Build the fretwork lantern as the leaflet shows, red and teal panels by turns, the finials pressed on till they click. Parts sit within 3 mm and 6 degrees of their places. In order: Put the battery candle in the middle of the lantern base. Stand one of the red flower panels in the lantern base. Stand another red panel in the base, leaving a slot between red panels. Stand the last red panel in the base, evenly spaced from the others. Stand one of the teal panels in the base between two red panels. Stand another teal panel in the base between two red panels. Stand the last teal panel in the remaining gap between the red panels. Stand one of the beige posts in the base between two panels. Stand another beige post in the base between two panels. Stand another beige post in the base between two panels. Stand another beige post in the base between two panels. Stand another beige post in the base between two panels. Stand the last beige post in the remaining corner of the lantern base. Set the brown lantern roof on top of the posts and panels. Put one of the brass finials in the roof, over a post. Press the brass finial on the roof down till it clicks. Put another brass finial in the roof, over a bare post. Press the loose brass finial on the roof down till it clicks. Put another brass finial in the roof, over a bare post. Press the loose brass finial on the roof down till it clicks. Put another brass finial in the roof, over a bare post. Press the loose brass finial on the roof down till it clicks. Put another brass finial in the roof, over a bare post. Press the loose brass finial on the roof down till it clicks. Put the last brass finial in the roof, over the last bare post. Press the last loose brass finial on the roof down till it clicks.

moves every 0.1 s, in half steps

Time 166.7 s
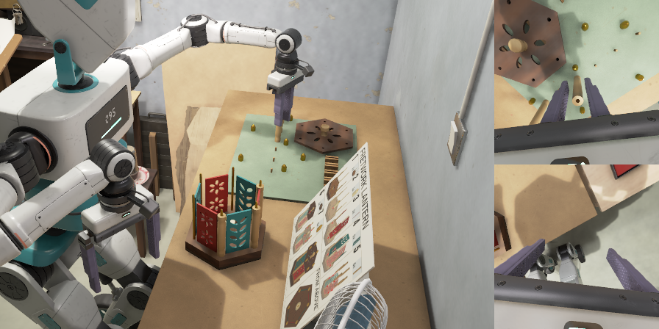C535 R450706445500600500429500430128e395662400 L539722625500600500438500422033e469659654

L500564500
L500544500
L500526500
L500512500
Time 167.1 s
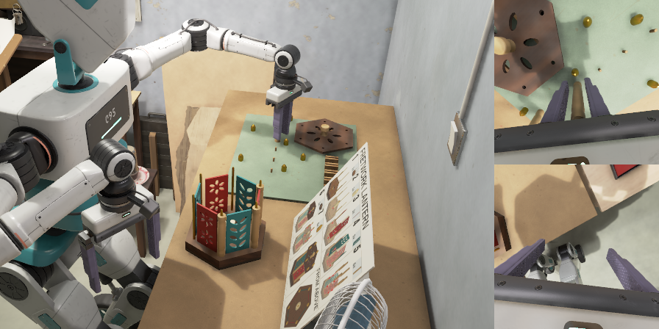C535 R450706445500600500429500430128e395662400 L539732625500600500438500422033e469662654

hold
hold
L500498500500500500467
hold
hold
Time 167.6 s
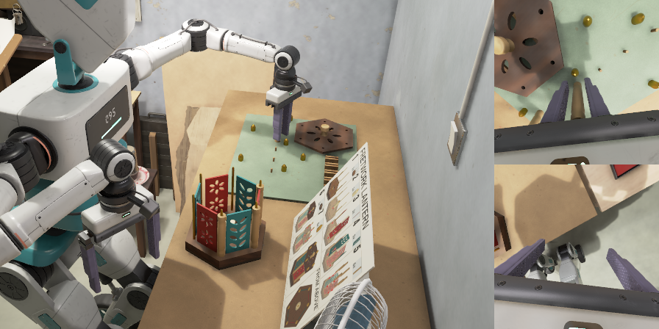C535 R450706445500600500429500430128e395662400 L538732625500600500438500422023e469662654

hold
hold
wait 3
L499474498
L498448494
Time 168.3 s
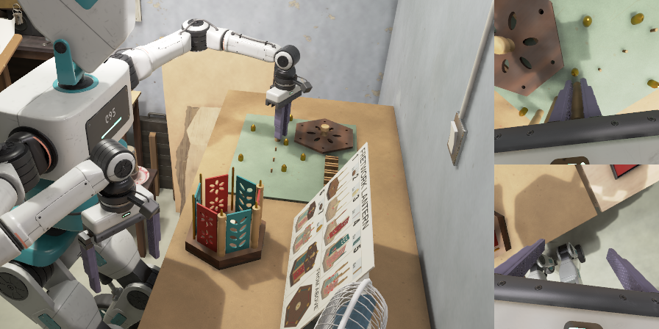C535 R450706445500600500429500430128e395662400 L538730625500600500438500422017e469661654

L488438468
L476442436e504476494
L465452415501502502500
L459462404501504502500
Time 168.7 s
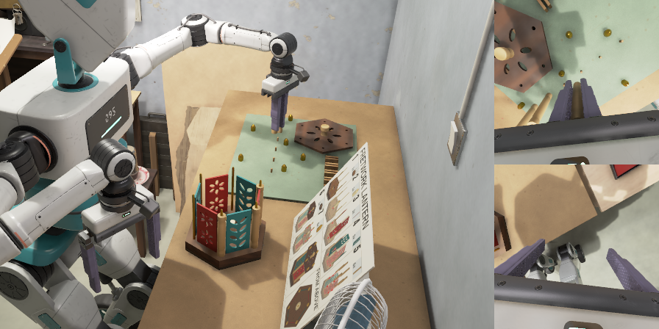C535 R450706445500600500429500430128e395661400 L533718613501600500438501422017e470657653

L458470402
L458470401498502501500
L458468401e525474471
L458468401498502501500e530472465
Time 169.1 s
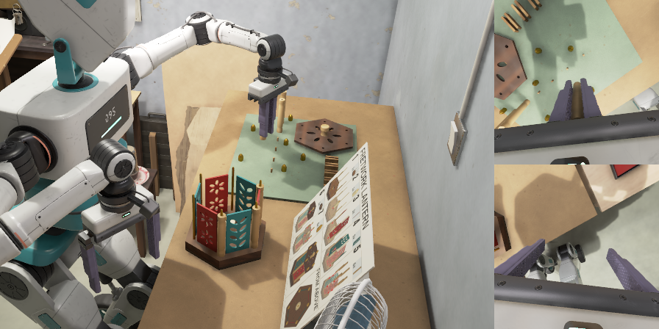C535 R450706445500600500429500430128e395662400 L524711591501600500436501423017e475653648

L458468401e532472460
L458470401499502503500e535470452
L460468402e535468446
L460468402498504501500e533466440
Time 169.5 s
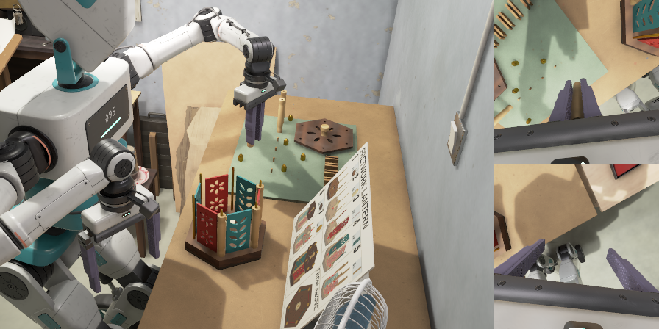C535 R450706445500600500429500430128e395662400 L514704570500600501435501424017e482646637

L458468401
L458470401
L460468400498502501500
L460468402e521464419
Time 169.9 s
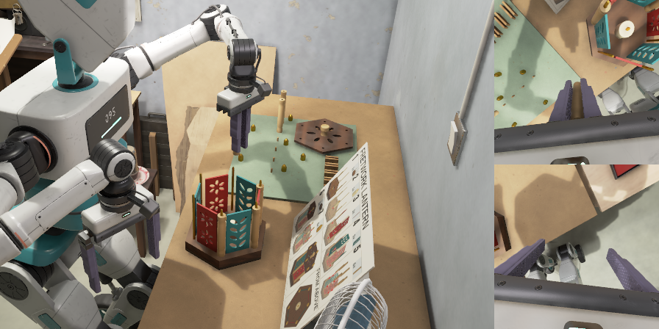C535 R450706445500600500429500430128e395662400 L504697548500600500434500425017e488639621

L458468402500502500500e515462415
L458470401e510466413
L458472401498502501500e504472411
L460476400498504501500e499476408
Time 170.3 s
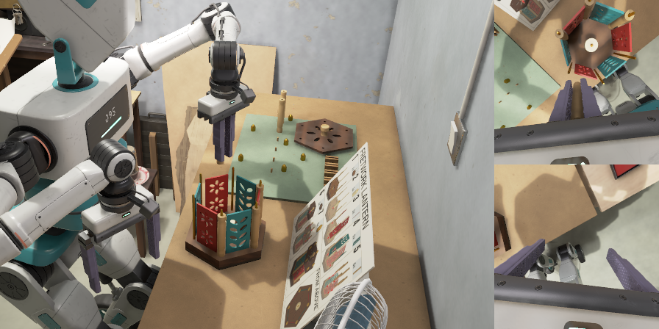C535 R450706445500600500429500430128e395662400 L496691530500600501433501426017e490631601

L459484398e496482405
L457492399497502499500e491486405
L461502408497502499500e489494414
L468510422e487500428
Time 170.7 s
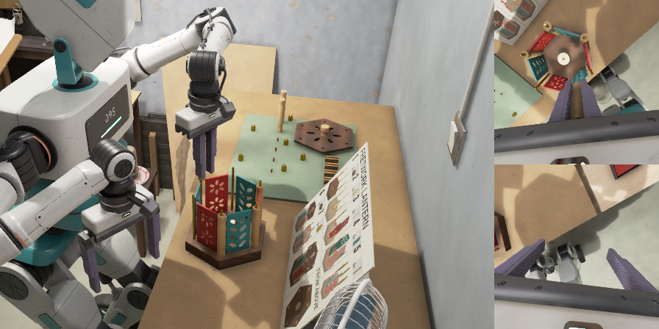C535 R450706445500600500429500430128e395662400 L485688506500600501431501427017e487628580

L480516448
L490518474
L496512491
hold
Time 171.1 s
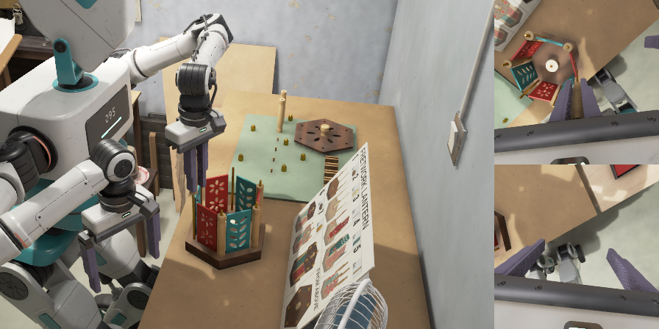C535 R450706445500600500429500430128e395662400 L481692498500600500431500427017e486629573

hold
hold
L501500502500504500500
L501500502500506500500
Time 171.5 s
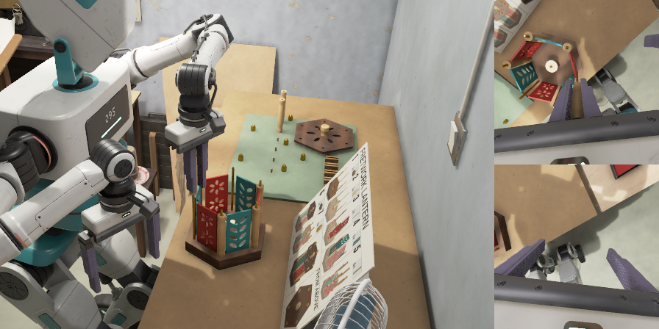C535 R450706445500600500429500430128e395662400 L481692498500600500430500429017e486629573

L499502503500506500500
L498506501
L500510500
L500510500
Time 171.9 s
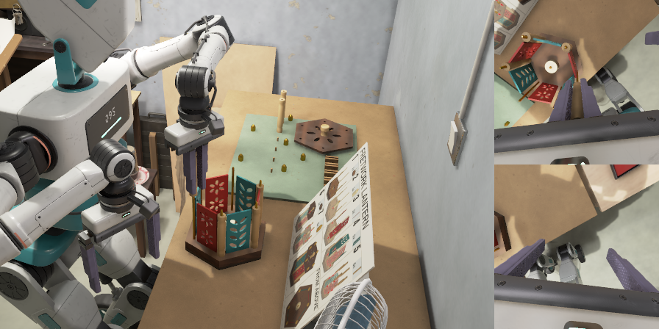C535 R450706445500600500429500430128e395662400 L481693499500600500429500430017e487630573

L500508500
L500508500
L500506500
hold
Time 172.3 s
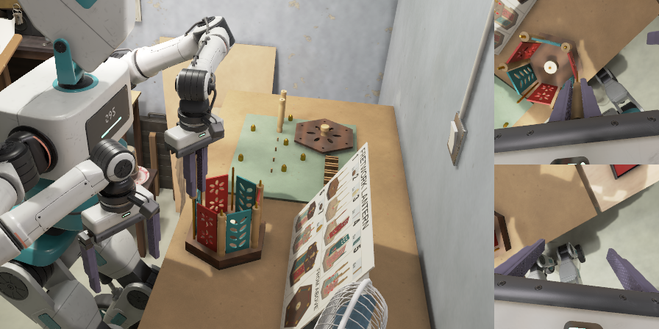C535 R450706445500600500429500430128e395662400 L481695498500600500429500430017e487631573

hold
L502518499
L502540499
L500564500
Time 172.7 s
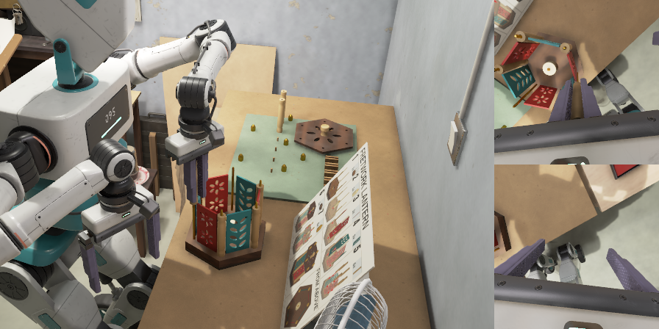C535 R450706445500600500429500430128e395662400 L481701498500600500429500430017e488633573

L500580500e515530499
L500590500e515532499
L500588500e514534497
L500576500
